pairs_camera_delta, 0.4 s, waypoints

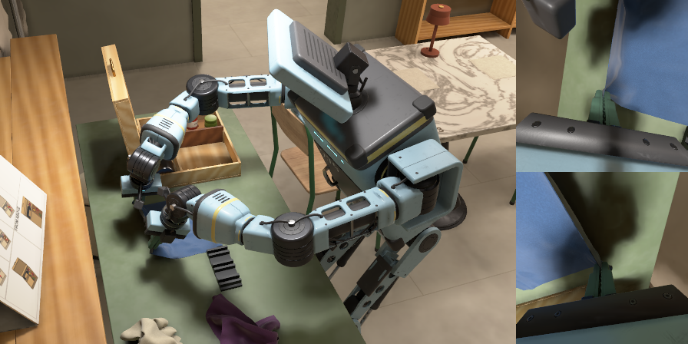R -359 90 1704, -24 53 81, -94 7 -32, 2. L -287 197 1556, -49 59 64, 85 18 49, 2. Base. Camera 1192, 3 -78 -62

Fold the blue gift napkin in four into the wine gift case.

R: position x=+28 y=-36 z=-3 rotation rx=-4.8 ry=-4.5 rz=+4.4 grip=-1 | L: position x=+23 y=-24 z=-7 rotation rx=+0.0 ry=+0.1 rz=+0.0 grip=-1 | base forward=+0 left=+0 turn_left=+0.0
